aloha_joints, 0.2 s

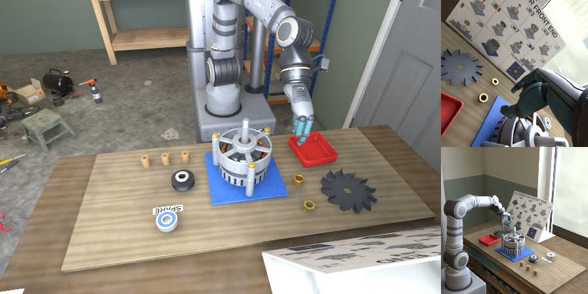R joints -8 -1 10 106 -21 43 37, 486 109 153, 0 0 -100, 99 -11 0, 20, tips 13 16 105, 13 61 105, 5 36 63. Torso joints 404. Base. Camera 913 -127 527, -74 10 -67, 14 99 -1
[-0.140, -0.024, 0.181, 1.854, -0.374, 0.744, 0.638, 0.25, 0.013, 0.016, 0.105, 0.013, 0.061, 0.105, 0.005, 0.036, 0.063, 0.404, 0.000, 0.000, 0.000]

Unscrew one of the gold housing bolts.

[-0.138, -0.100, 0.252, 1.918, -0.585, 0.988, 1.168, 0.18, 0.013, 0.018, 0.105, 0.013, 0.056, 0.105, 0.005, 0.036, 0.063, 0.404, 0.000, 0.000, -0.001]
